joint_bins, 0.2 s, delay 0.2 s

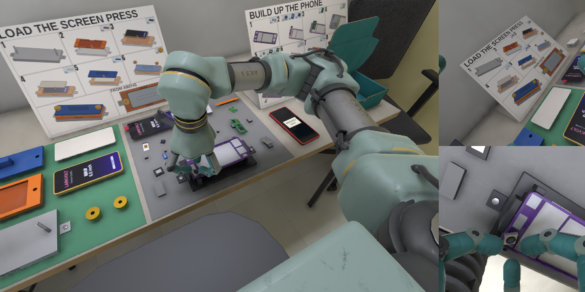R joints 82 34 -76 127 -136 126 -43, 385 -121 858, 2 1 -100, -1 -100 -1, 20, tips 0 -19 132, 15 10 132, -15 9 132. L joints 22 83 -19 126 -75 11 -115, 503 277 1046, 75 -66 -6, -66 -75 -1, 142, tips 0 82 147, 71 -41 147, -71 -41 147. Torso joints 251. Base. Head -27 49. Camera 94 -34 1284, 58 -30 -76, -45 -89 0

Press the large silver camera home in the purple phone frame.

125 132 132 138 116 118 136 37 128 128 128 128 128 128 128 128 128 128 128 128 128 128 128 128 255 128 128 128 128 128 128 128 128 128 128 128 128 128 128 128
